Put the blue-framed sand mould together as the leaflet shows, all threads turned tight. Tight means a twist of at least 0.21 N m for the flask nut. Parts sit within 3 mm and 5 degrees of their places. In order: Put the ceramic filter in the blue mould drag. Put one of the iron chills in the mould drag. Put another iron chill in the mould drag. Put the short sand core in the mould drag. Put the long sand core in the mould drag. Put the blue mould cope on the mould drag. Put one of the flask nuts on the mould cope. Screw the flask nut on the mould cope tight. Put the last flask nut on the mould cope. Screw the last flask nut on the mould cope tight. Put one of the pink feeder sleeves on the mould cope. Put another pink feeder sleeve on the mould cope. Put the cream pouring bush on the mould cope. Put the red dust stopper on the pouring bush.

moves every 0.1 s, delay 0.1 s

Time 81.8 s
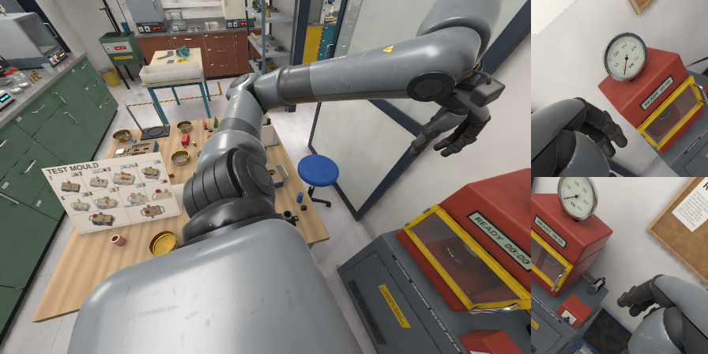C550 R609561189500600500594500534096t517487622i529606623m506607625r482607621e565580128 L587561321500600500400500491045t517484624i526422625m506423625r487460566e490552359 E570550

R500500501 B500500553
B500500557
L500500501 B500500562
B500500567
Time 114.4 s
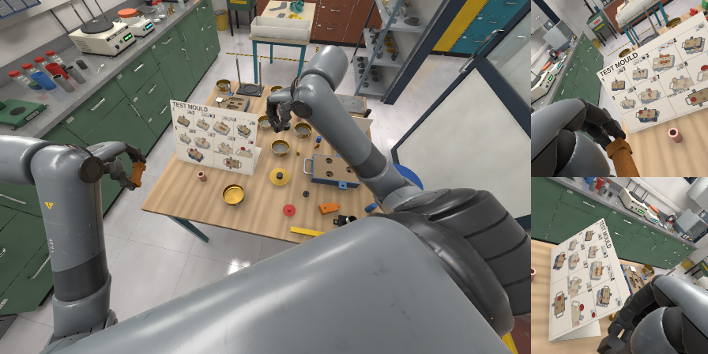C558 R510596358500600500440500580011t516532623i525561625m506560624r486543556e584601297 L410603319501600500511500401068t517498624i527414625m506414625r486457556e414613227 E478558

B500500583
B500500584
B500500585
L500500499 B500500585
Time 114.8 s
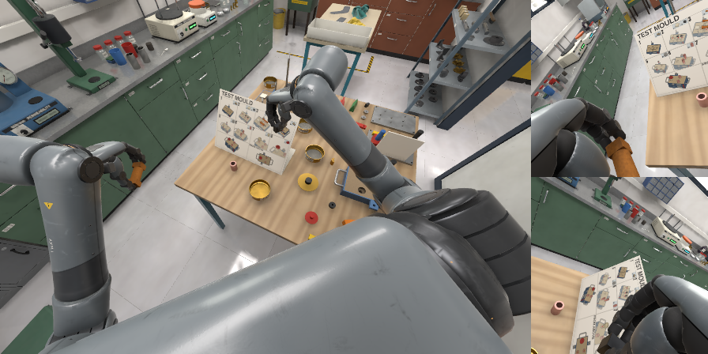C558 R510596358500600500440500580011t516532623i525561625m506560624r486543556e584601297 L410603319501600500511500401068t517498624i527414625m506414625r486457556e414613227 E478558

B500500584
B500500582
L500499499500499501500 B500500581
B500500579
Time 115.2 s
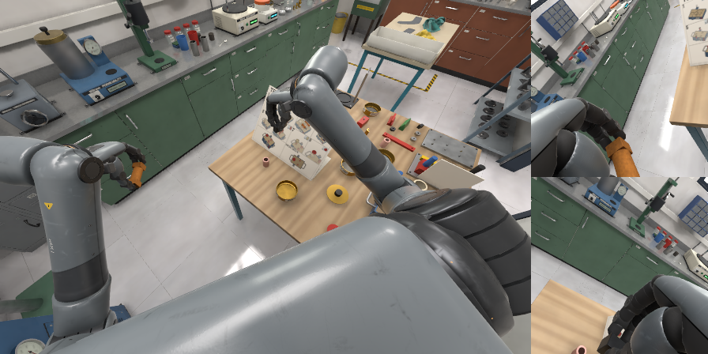C558 R510596358500600500440500580011t516532623i525561625m506560624r486543556e584601297 L410603318500600500512500401068t517498624i527414625m506414625r486457556e414613227 E478558

L500499499500500500500 B500500575
B500500570
L501500500 B500500565
B500500561
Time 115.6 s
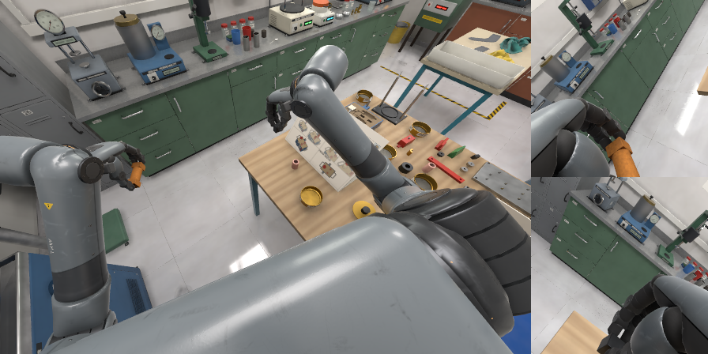C558 R510596358500600500440500580011t516532623i525561625m506560624r486543556e584601297 L410603318500600500512500401068t517498624i527414625m506414625r486457556e414613227 E478558

B500500555
R501500500 L501499500 B500500549
B500500542
R502500500 B500500536
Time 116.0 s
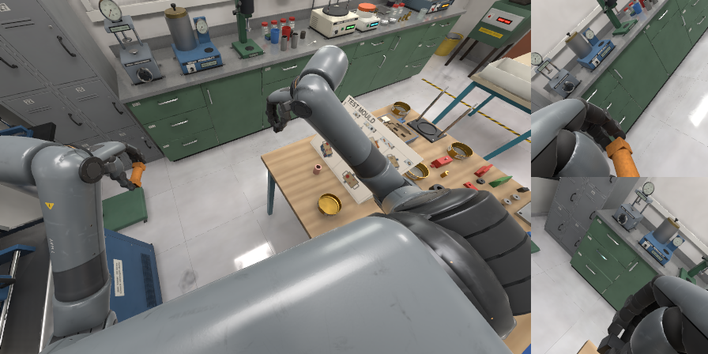C558 R510596358500600500440500580011t516532623i525561625m506560624r486543556e585601296 L410603319500600500512500401068t517498624i527414625m506414625r486457556e414613229 E478558

B500500529
B500500522
L501500501 B500500514
R501499500 L502500501 B500500506
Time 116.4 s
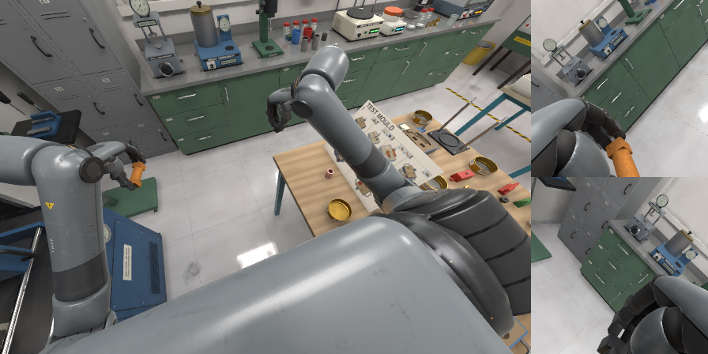C558 R510596358500600500440500580011t516532623i525561625m506560624r486543556e584601297 L410603319500600500512500401068t517498624i527414625m506414625r486457556e414613227 E478558

hold
L501499500
hold
hold
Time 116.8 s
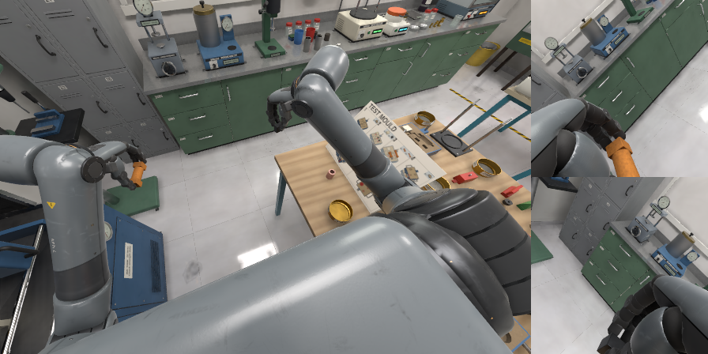C558 R510596358500600500440500580011t516532623i525561625m506560624r486543556e584601297 L410603319500600500512500401068t517498624i527414625m506414625r486457556e413613227 E478558

R500500499
hold
hold
hold
B502500500
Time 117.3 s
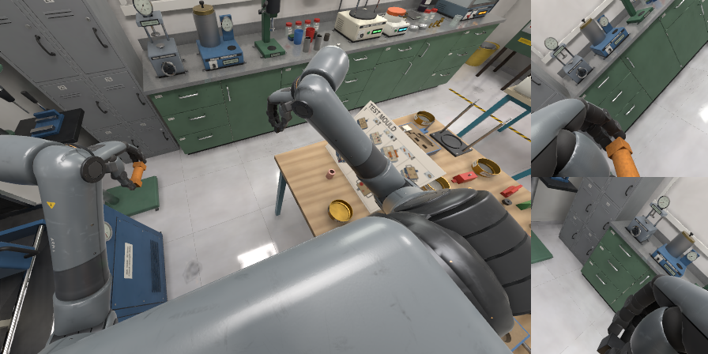C558 R510596358500600500440500580011t516532623i525561625m506560624r486543556e584601297 L410603319500600500512500401068t517498624i527414625m506414625r486457556e414613227 E478558

B507500500
B514500500
B521500500
B528500499
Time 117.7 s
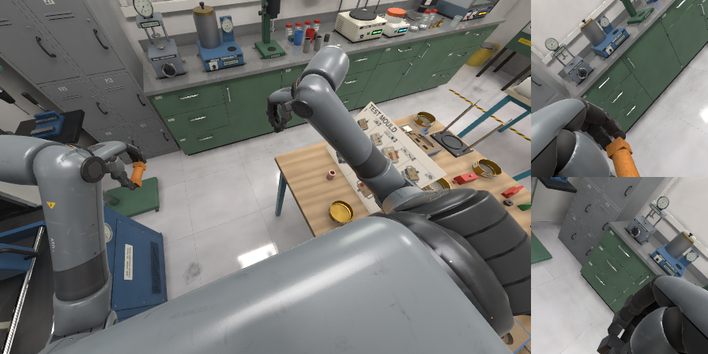C558 R510595358500600500440500580011t516532623i525561625m506560624r486543556e583601299 L410603319500600500512500401068t517498624i527414625m506414625r486457556e413613230 E478558

B534500499
B540500499
B545500499
B550500499
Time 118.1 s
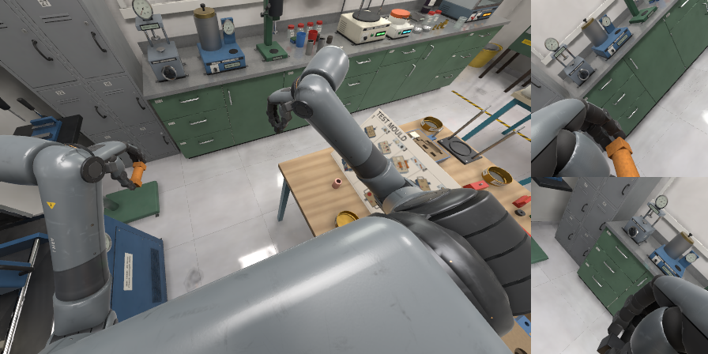C558 R510596358500600500440500580011t516532623i525561625m506560624r486543556e583601300 L410603319500600500512500401068t517498624i527414625m506414625r486457556e412613230 E478558

B555500499
B559500499
B563500498
B565500498
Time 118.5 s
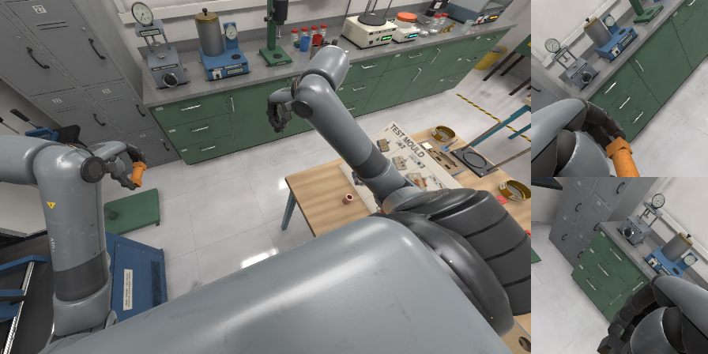C558 R510596358500600500440500580011t516532623i525561625m506560624r486543556e583601300 L410603319500600500512500401068t517498624i527414625m506414625r486457556e412613231 E478558

B568500498
B570500498
B572500498
B572500498
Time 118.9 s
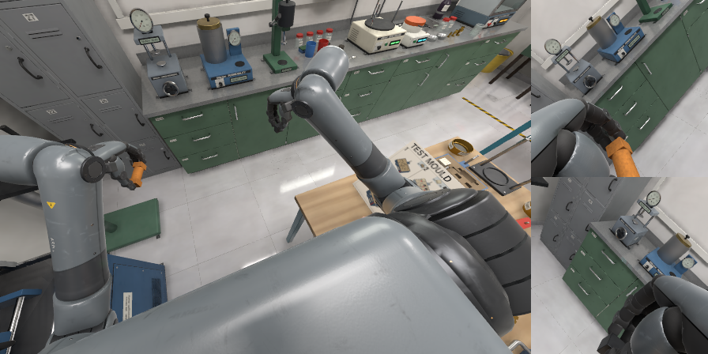C558 R510596358500600500440500580011t516532623i525561625m506560624r486543556e583601301 L410603319500600500512500401068t517498624i527414625m506414625r486457556e412613231 E478558

B571500498
B571500498
B569500499
B567500499
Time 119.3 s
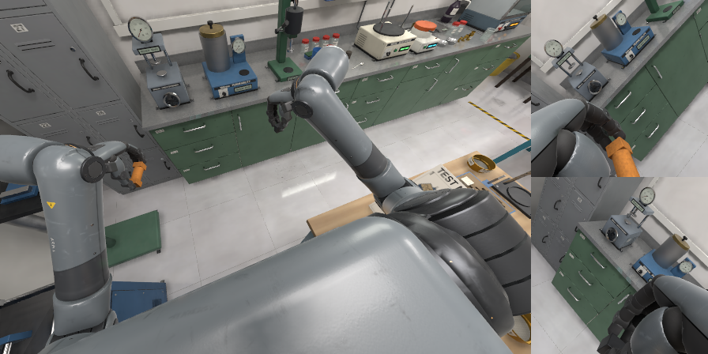C559 R511596358500600499440500580011t516532623i525561625m506560624r486543556e584601296 L410603319500600500512500401068t517498624i527414625m506414625r486457556e414613227 E478558

B565500499
Rt502511497 B562500498
B557500498
B553500499
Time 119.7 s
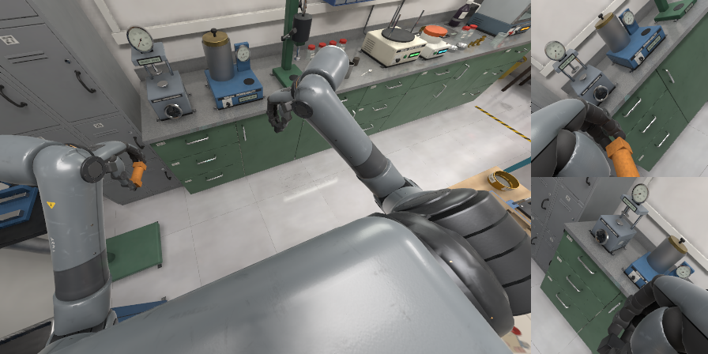C559 R511596358500600499440500580011t517532623i525561625m506559624r486543556e583601299 L410603319500600500512500401068t517498624i527414625m506414625r486457556e413613230 E478558

B548500499
B544500499
B538500499
B532500499
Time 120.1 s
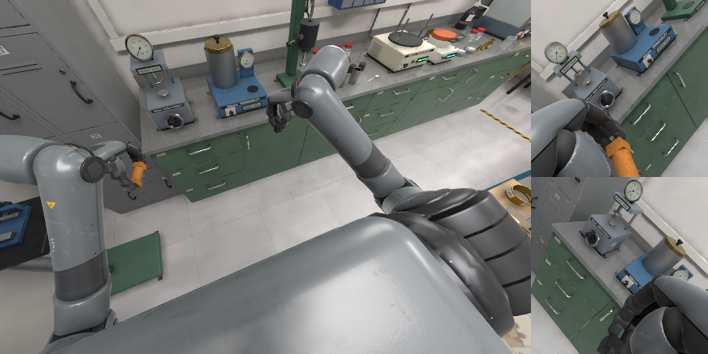C559 R511596358500600499440500580011t517532623i525561625m506559624r486543556e584601298 L410603319500600500512500401068t517498624i527414625m506414625r486457556e413613229 E478558

B525500500
B519500500
B512500500
hold
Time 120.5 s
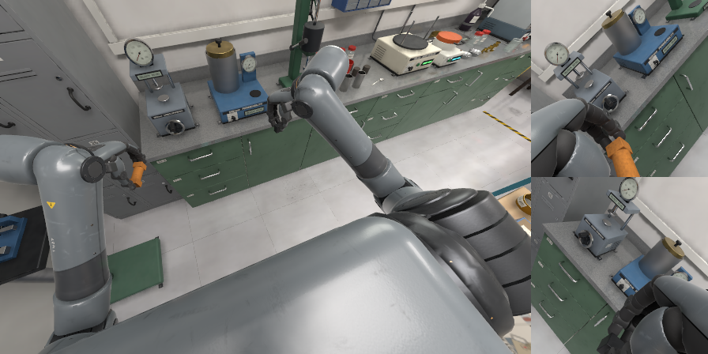C559 R511596358500600499440501580011t517532623i525561625m506559624r486543556e584601296 L410603319500600500512500401068t517498624i527414625m506414625r486457556e414613227 E478558

B502500498
B504500492
B508500484
B511499476
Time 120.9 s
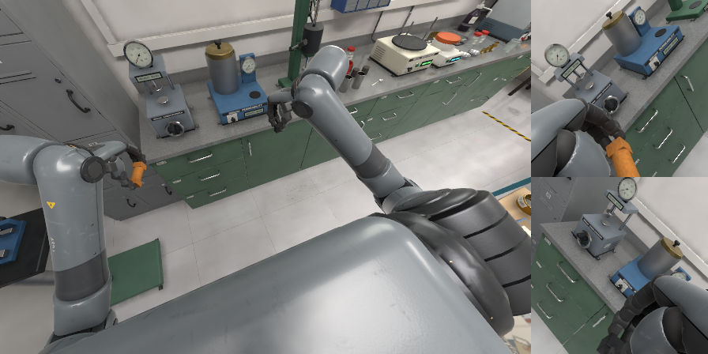C558 R510595358500600500440500580011t517532623i525561625m506559624r486543556e584601298 L410603319500600500512500401068t517498624i527414625m506414625r486457556e413613230 E478558

L500501504 B515499470
R501501503 B518499464
Rt500511497 B522499459
L501500500 B524499452
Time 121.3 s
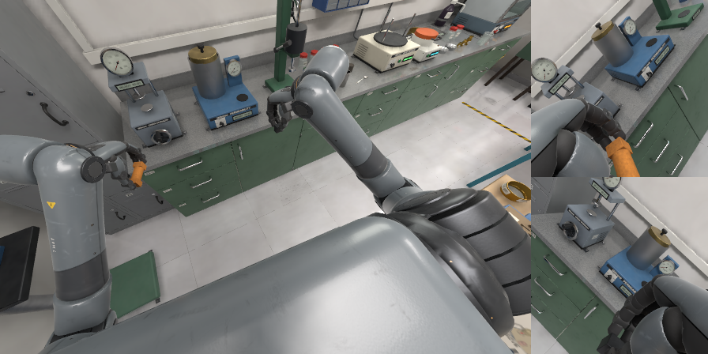C558 R511596358500600500440500580011t517532623i525561625m506559624r486543556e585601296 L410603319500600500512500401068t517498624i527414625m506414625r486457556e413613230 E478558

R501500500 B527498447
R501500500 L501500501 B530498441
B532498438
B534498435
